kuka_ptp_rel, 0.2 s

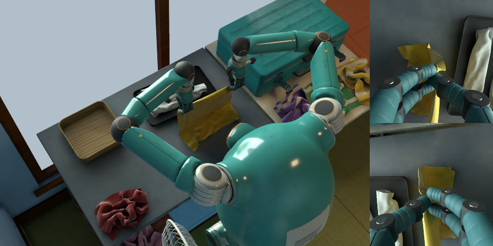R joints 83 60 -63 112 90 -92 -110, 426 -166 959, 0 0 -100, -100 1 0, 0, tips 0 -9 146, 12 2 147, -12 3 147. L joints 91 46 -67 105 -89 93 77, 428 77 970, 0 1 -100, 100 -2 0, 0, tips 0 4 146, 12 -2 147, -12 -2 147. Torso joints 476. Base. Camera -393 620 2466, 43 -29 -85, -53 -85 2

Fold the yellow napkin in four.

R: PTP_REL {A1 -1.16, A2 -1.62, A3 -1.10, A4 -3.21, A5 -2.08, A6 1.31, A7 -2.10}
L: PTP_REL {A1 -1.37, A2 -1.08, A3 -1.13, A4 -2.89, A5 -1.97, A6 -1.44, A7 -2.31}
